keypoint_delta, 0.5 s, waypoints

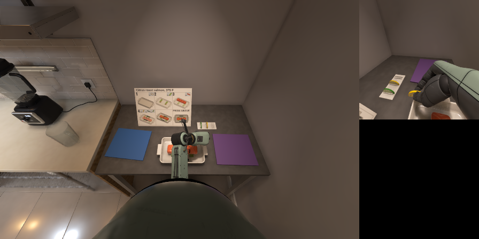R 137 750 493, 5 81 59, 100 0 -9, 0, tips 19 45 149, 22 65 151, 8 54 76, -14 51 67. Base. Head 0 50. Camera 1724, 0 77 64, 100 0 0

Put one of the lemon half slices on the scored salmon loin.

R432506423500502498508502496t501508497i502491497m500499501r500499500 B500500499 E501500
